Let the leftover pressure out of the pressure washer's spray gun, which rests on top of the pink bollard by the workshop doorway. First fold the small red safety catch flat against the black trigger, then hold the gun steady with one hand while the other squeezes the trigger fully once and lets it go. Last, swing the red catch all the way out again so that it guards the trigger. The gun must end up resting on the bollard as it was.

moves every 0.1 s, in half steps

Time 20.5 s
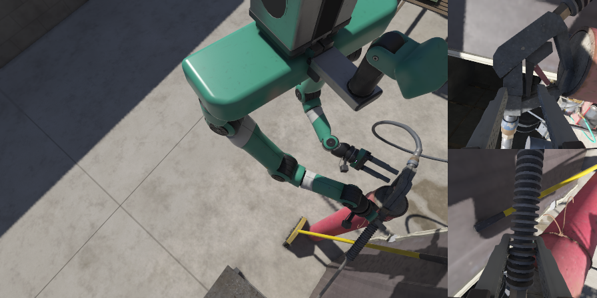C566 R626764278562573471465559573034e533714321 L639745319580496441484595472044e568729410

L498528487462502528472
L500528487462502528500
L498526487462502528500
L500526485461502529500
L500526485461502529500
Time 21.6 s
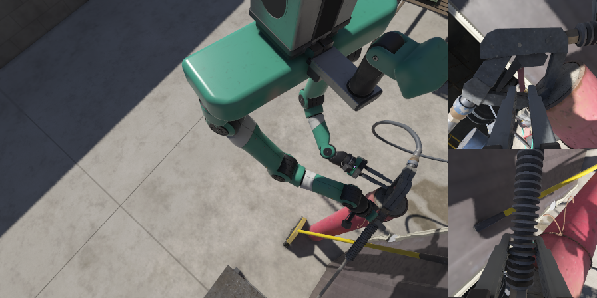C566 R626764278562573471465559573034e533714321 L639754314580496440455562435016e571731402

L513502492
L526502483501498498500
L531502481
L526500483
hold
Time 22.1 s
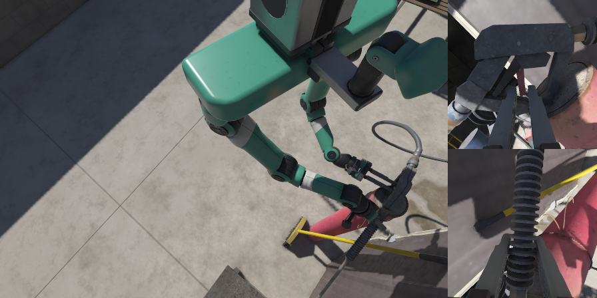C566 R626764278562573471465559573034e533714321 L643754311581495441456562435016e573731398

hold
hold
L500502500500500500484
hold
hold
L500500500
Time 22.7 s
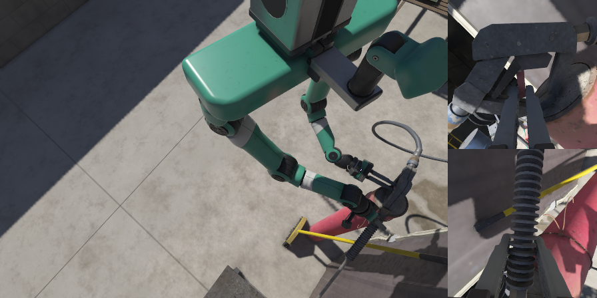C566 R626764278562573471465559573034e533714321 L644754310581495441456562435009e573731397

L500500500502500501500
L500498500508500496500
L501498503514500490500
L503496503519500485500
L503494505522498484500
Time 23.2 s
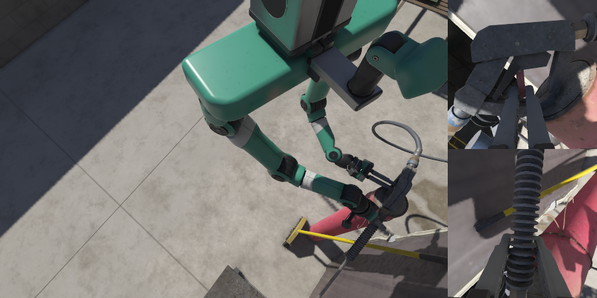C566 R626764278562573471465559573034e533714321 L645754311580495441459567439009e573731398

L503494505522498484500
L501496503519498487500
L501498503514500490500
L500498500508500494510
L500500500503500499506
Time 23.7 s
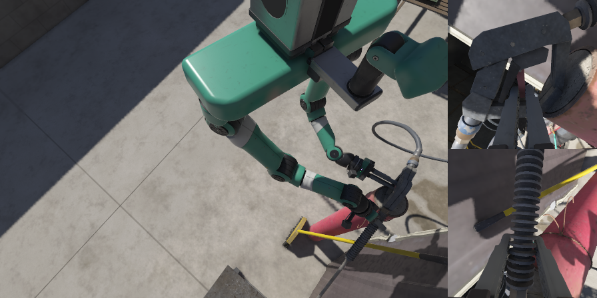C566 R626764278562573471465559573034e533714321 L645753311581495441466578447009e572731399

hold
hold
hold
L494500504
L486500510
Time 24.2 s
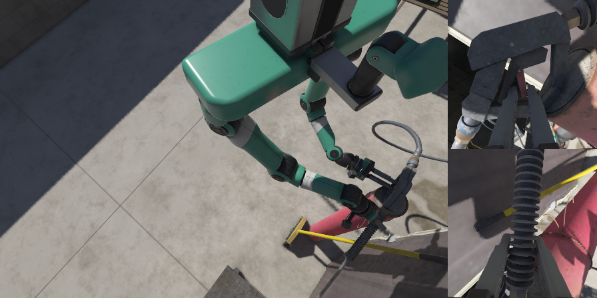C566 R626764278562573471465559573034e533714321 L645753311581496441466578448014e572731399

L478502516
L475502517
L483502513
L491500508
hold
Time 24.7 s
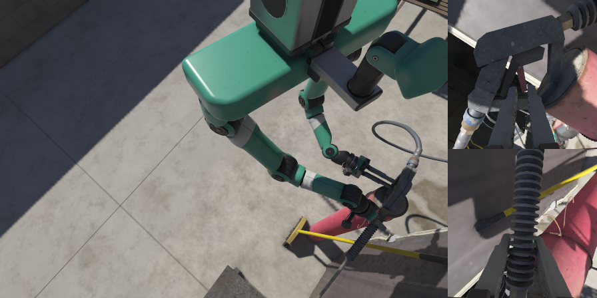C566 R626764278562573471465559573034e533714321 L641753314581496441466578447015e571731402

hold
hold
L496508492500500500486
L490516486
L487520481
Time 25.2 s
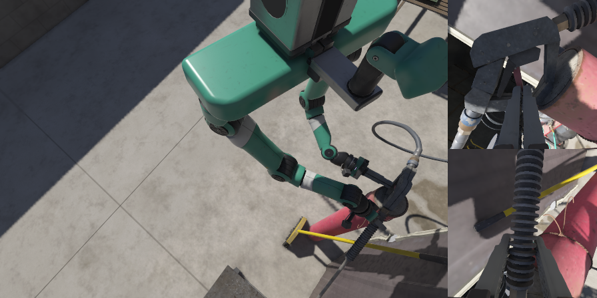C566 R626764278562573471465559573034e533714321 L640755313581495441466578447000e572731401

L487520481
L499514483
L509508484
L520500483
L523498487503500499500
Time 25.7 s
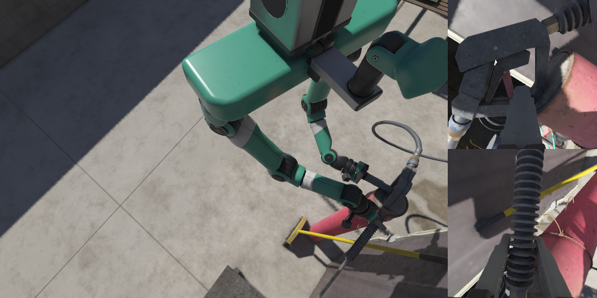C566 R626764278562573471465559573034e533714321 L641757309581495441466578447000e573731396

L521496494508500496500
L517494506513498492500
L511492510519498485500
L508490513525498483500
L507492511525500481500
